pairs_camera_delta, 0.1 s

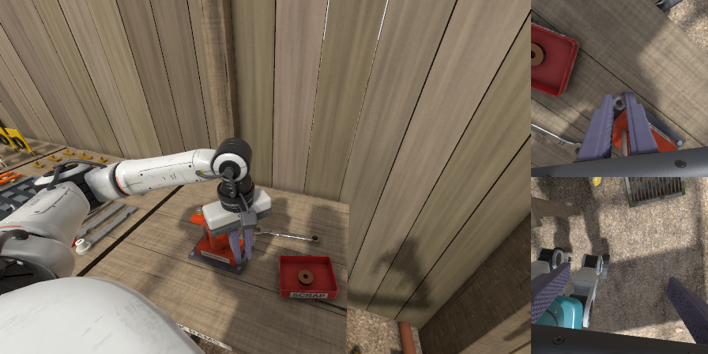R 354 200 35, 0 83 56, 77 36 -53, 128. L -54 185 509, 0 83 56, -88 27 -39, 16. Base. Camera 547, 0 -83 -56

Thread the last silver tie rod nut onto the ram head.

R: position x=+0 y=+0 z=+0 | L: position x=-12 y=-56 z=-9 rotation rx=-0.3 ry=-16.9 rz=-11.2 grip=-16 | base forward=+0 left=+0 turn_left=+0.0
